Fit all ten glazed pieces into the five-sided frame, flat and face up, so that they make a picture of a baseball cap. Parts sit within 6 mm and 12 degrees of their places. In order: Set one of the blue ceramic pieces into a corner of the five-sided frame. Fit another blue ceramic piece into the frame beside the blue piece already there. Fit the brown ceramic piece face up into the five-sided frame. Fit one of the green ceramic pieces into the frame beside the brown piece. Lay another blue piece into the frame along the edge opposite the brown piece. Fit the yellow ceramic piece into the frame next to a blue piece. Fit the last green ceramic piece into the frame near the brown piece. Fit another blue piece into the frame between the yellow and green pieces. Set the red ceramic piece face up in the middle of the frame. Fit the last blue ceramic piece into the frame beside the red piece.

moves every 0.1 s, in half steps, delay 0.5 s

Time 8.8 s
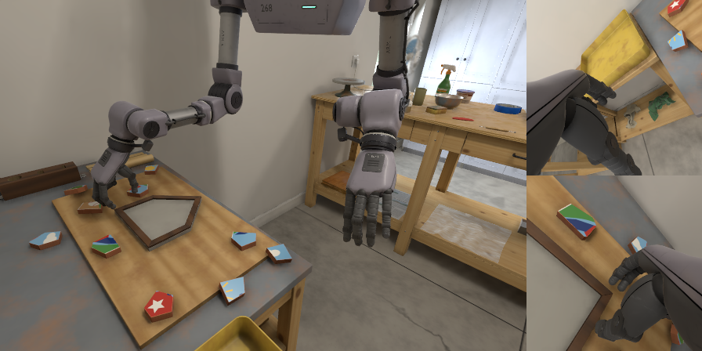C527 R406607416506597525440523424054t515513624i524582626m505581625r489541566l473538560e469551485 L555584369517598491550499587096t515512623i526395624m505394625r484394622l460398603e593544466

B478498583
B479498583
B479498581
B479498580
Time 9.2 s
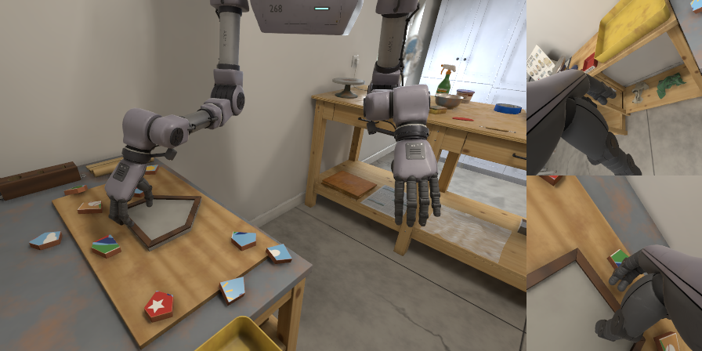C527 R427607399500597526459524412054t515513624i524582626m505581625r489541566l473538560e472551480 L583584386518598495529499596096t515512623i526395624m505394625r484394622l460398603e597544490

B479498577
B481498572
B482498568
B483499563
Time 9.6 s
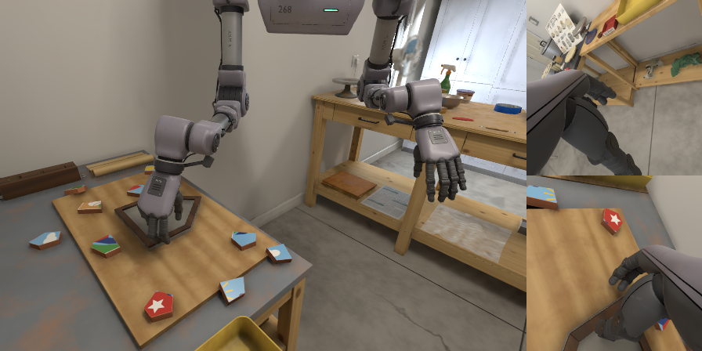C527 R449607386495597525479524405054t515513624i524582626m505581625r489541566l473538560e475551476 L604584408519598500507499600096t515512623i526395624m505394625r484394622l460398603e596544509

B485499557
B487499549
B489499543
B491500535
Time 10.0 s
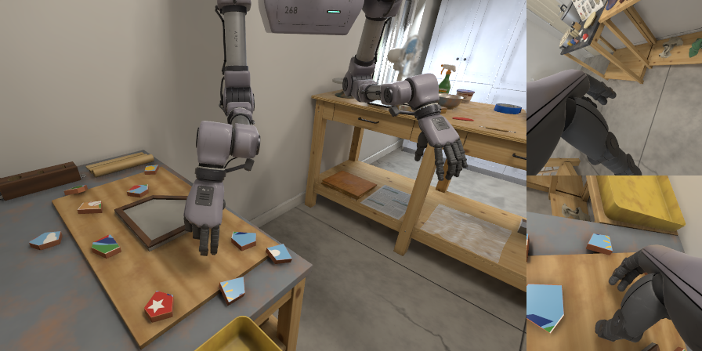C527 R474607379489597523501524403054t515513624i524582626m505581625r489541566l473538560e480551472 L621584436519598504484499599096t515512623i526395624m505394625r484394622l460398603e590544533

B493500527
B495500518
B497500509
hold
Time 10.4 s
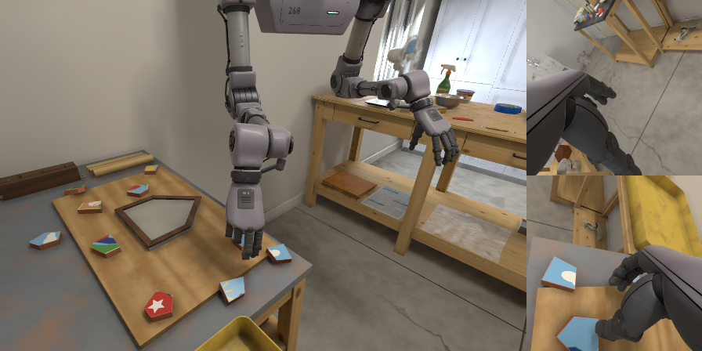C527 R494607378485597521517523404054t515513624i524582626m505581625r489541566l473538560e484551470 L628584457518598507468499595096t515512623i526395624m505394625r484394622l460398603e581544549

hold
hold
hold
R516510503499498502500
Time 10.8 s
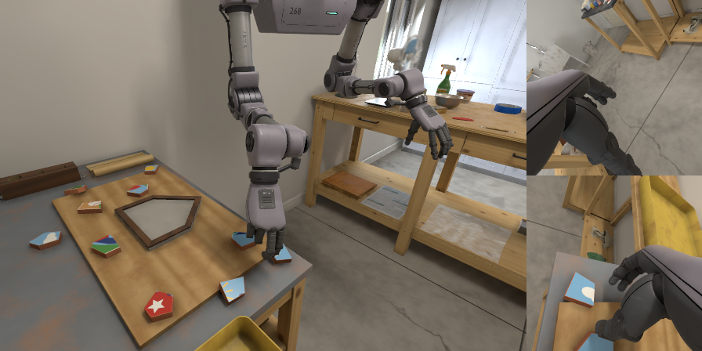C527 R503607378484597520524523406054t515513624i524582626m505581625r489541566l473538560e486551470 L631584468517598508461499592096t515512623i526395624m505394625r484394622l460398603e576544557

R533520506499496502500
R542530508497494500500
R536536506497494500500
R522534505
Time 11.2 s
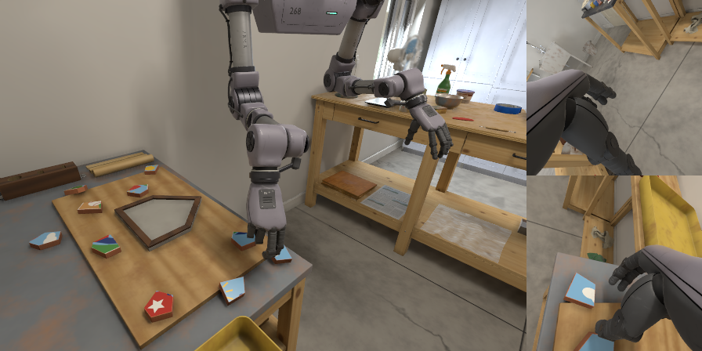C527 R502607378484597520524523406054t515513624i524582626m505581625r489541566l473538560e486551470 L631584468517598508461499592096t515512623i526395624m505394625r484394622l460398603e576544557

R509528502
R500522500
R500514500
R499506502
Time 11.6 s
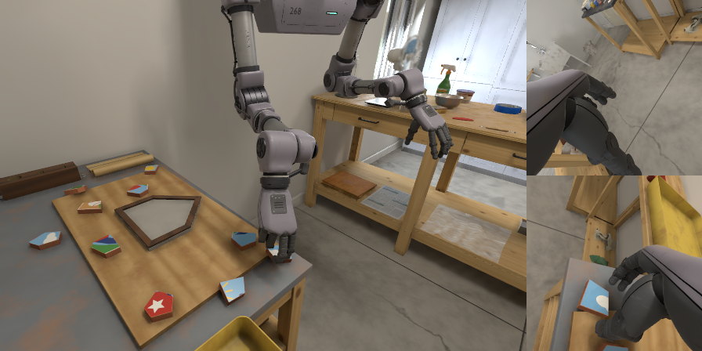C527 R509612379483597518527522406054t515513624i524582626m505581625r489541566l473538560e491551471 L631584468517598508461499592096t515512623i526395624m505394625r484394622l460398603e576544557

hold
hold
R500502500
Rt500502500i500498500m500498500
